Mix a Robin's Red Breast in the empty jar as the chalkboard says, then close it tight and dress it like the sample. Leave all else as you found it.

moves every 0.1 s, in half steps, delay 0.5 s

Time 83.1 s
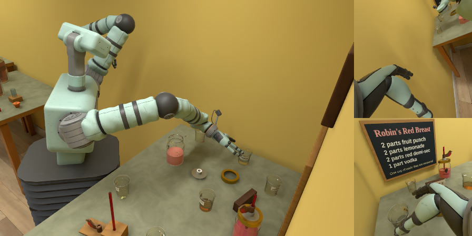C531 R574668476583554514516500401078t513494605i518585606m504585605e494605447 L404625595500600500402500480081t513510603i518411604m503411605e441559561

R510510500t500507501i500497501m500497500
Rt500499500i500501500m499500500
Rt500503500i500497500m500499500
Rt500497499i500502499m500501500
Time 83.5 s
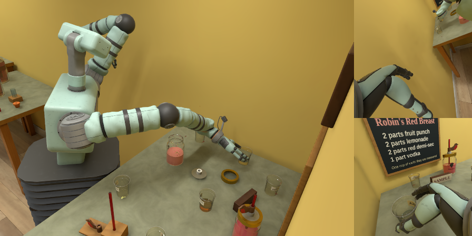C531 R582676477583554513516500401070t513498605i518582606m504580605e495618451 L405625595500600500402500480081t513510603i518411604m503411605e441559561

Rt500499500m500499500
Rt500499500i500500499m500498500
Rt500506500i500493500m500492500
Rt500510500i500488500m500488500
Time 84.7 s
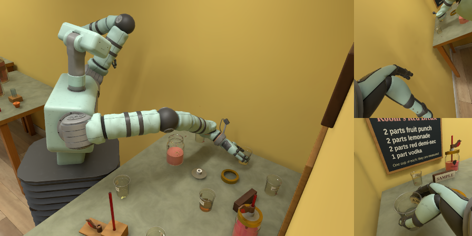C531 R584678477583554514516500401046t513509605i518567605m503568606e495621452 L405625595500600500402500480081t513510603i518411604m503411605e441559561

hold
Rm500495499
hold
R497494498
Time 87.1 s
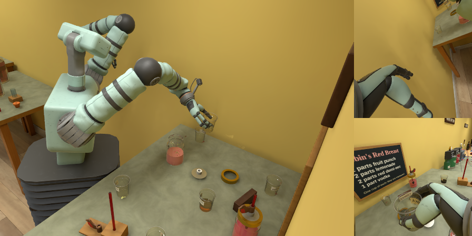C531 R533635477578562490480509402043t513509604i518565605m503565605e477572447 L405625595500600500402500480081t513510603i518411604m503411605e441560561

R419532524526510522500
R434536515529508525500
R460532500529504525500
R487524488526502519500
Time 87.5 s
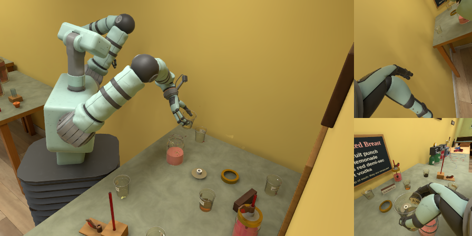C531 R513638484569571490468517407043t513509604i518565605m503565605e477572448 L405625595500600500402500480081t513510603i518411604m503411605e441559561

R497512488514500511500
hold
R497498500502500501500
hold
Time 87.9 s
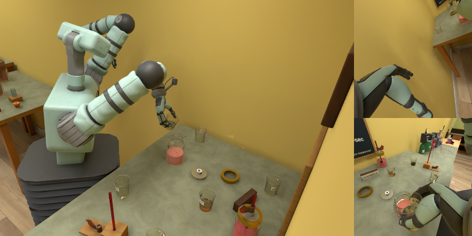C531 R498646488556583502460529413043t513509604i518565605m503565605e483577442 L405625595500600500402500480081t513510603i518411604m503411605e441559561

hold
hold
hold
hold
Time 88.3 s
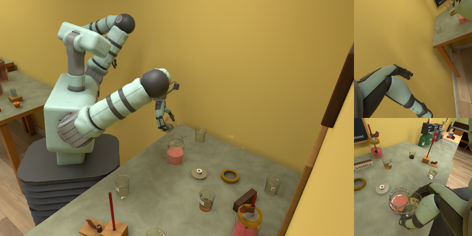C531 R498648486552585507458533415043t513509604i518565605m503565605e485580437 L405625595500600500402500480081t513510603i518411604m503411605e441559561

hold
hold
hold
hold
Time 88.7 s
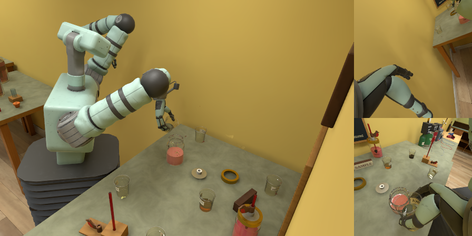C531 R498648487552585507458533415043t513509604i518565605m503565605e485580437 L405625595500600500402500480081t513510603i518411604m503411605e441559561

hold
hold
hold
R498498496502500501500
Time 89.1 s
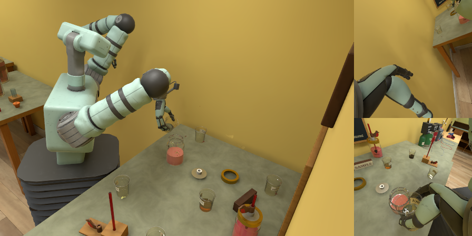C531 R498648487552585507458533415043t513509604i518565605m503565605e485580437 L405625595500600500402500480081t513510603i518411604m503411605e441559561

R499500494508500506500
R503504492516500509500
R506506489519500512500
R505504486519500514500
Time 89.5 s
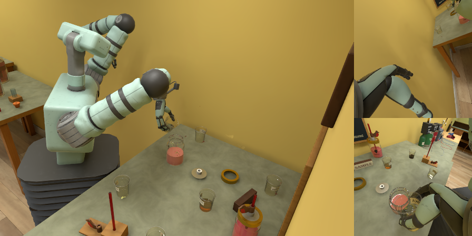C531 R498648487552585507458533415043t513509604i518565605m503565605e485580437 L405625595500600500402500480081t513510603i518411604m503411605e441559561

R504502488521500516500
R503500490520500513500
R500498493520500513500
R501498496520500513500
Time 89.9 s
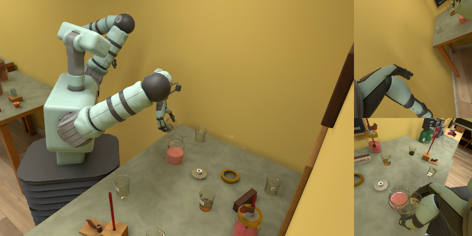C531 R499649486547587515456538419043t513509604i518565605m503565605e488582431 L405625595500600500402500480081t513510603i518411604m503411605e441559561

R501498496519500514500
R499496494519500514500
R499496494520500513500
R501498496520500513500
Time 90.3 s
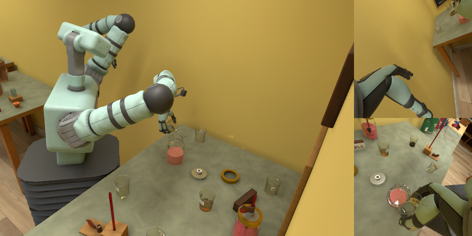C531 R500650485537588529451545425043t513509604i518565605m503565605e490587421 L405625595500600500402500480081t513510603i518411604m503411605e441559561

R501498496521500516500
R502496494519500514500
R500494493520500513500
R499494494520500513500
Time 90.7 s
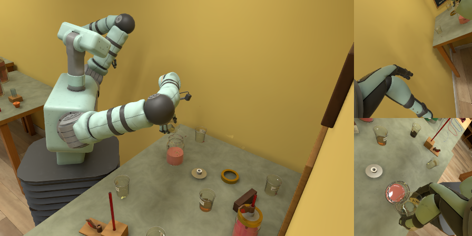C531 R500650484528587542446550432043t513509604i518565605m503565605e490592413 L405625595500600500402500480081t513510603i518411604m503411605e441559561

R502496494520500513500
R502496494520500513500
R502496494519500514500
R503496492519500514500
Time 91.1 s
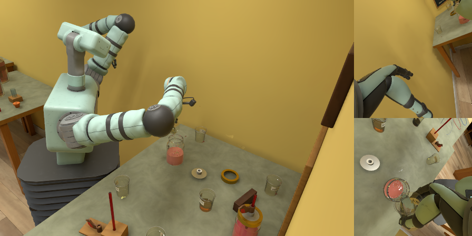C531 R500649484519582555440554440043t513509604i518565605m503565605e490597405 L405625595500600500402500480081t513510603i518411604m503411605e441559561

R503494492520500513500
R502496491520500513500
R502496491520500513500
R502496491521500516500
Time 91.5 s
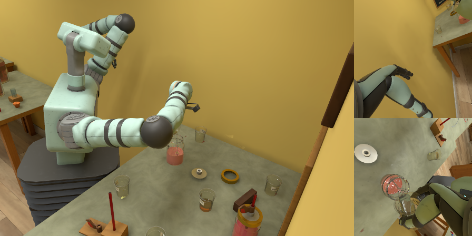C531 R501649483510574566435555448043t513509604i518565605m503565605e489602399 L405625594500600500402500480081t513510603i518411604m503411605e441559561

R503496492521500516500
R503496492520500513500
R502496494519500512500
R502496494514500511500
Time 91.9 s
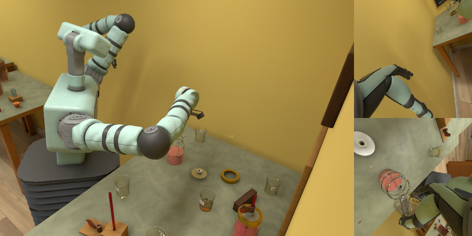C531 R501648482503564577429555457043t513509604i518565605m503565605e488607393 L405625594500600500402500480081t513510603i518411604m503411605e441559561

R501498496508500506500
hold
hold
hold
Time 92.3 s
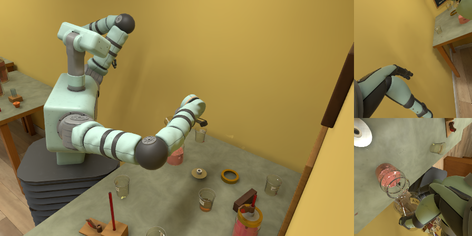C531 R502647481497552586423553465043t513509604i518565605m503565605e487612389 L405625594500600500402500480081t513510603i518411604m503411605e441559561

hold
hold
R496498502
hold
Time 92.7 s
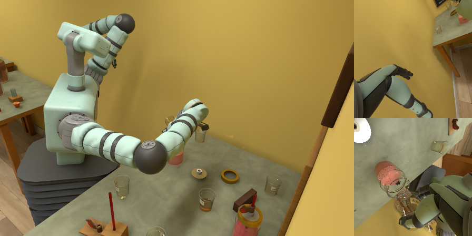C531 R503647480496548587421552467043t513509604i518565605m503565605e486613388 L405625594500600500402500480081t513510603i518411604m503411605e441559561

hold
hold
hold
hold
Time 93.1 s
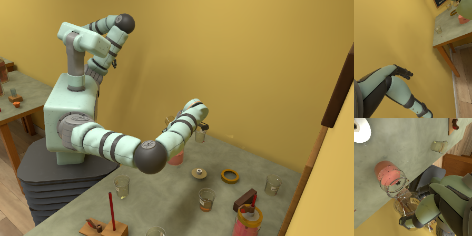C531 R502647481496549587421552467043t513509604i518565605m503565605e486613388 L405625594500600500402500480081t513510603i518411604m503411605e441559561

hold
hold
hold
R494496505484498488500
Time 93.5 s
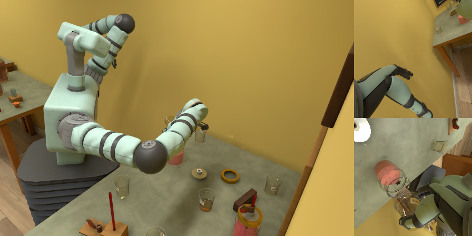C531 R502647481496549587421552467043t513509604i518565605m503565605e486613388 L405625594500600500402500480081t513510603i518411604m503411605e441559561

R487498510467498475500
R485498516455500466500
R484500518448500463500
R485502516445500461500
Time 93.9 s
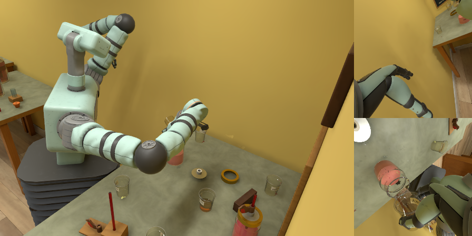C531 R502647481496549587421552467043t513509604i518565605m503565605e486613388 L405625594500600500402500480081t513510603i518411604m503411605e441559561

R488502513445500461500
R490500510445502461500
R491498508445502461500
R489492512446500462500
